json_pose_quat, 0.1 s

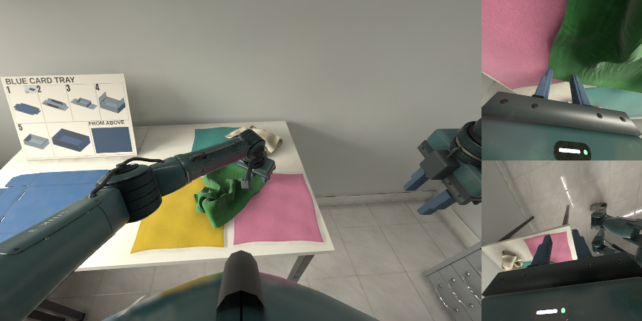R 338 -331 1030, 10 -1 -100, -100 0 -10, 40. L 587 -64 800, 28 -19 -94, 53 85 -1, 34. Base. Head 0 45. Camera 111 0 1350, 71 0 -70, 0 -100 0
{"right": {"position": [0.338, -0.331, 1.030], "rotation": [0.032, -0.706, 0.706, -0.036], "gripper": 0.040}, "left": {"position": [0.587, -0.064, 0.800], "rotation": [0.163, 0.273, 0.947, -0.052], "gripper": 0.034}, "base": [0.000, 0.000, 0.000], "head": [0.002, 0.781]}

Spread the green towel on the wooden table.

{"right": {"rotation": [0.033, -0.706, 0.706, -0.037]}, "left": {"position": [0.587, -0.065, 0.798], "gripper": 0.026}, "base": [0.000, 0.000, -0.001], "head": [0.002, 0.779]}
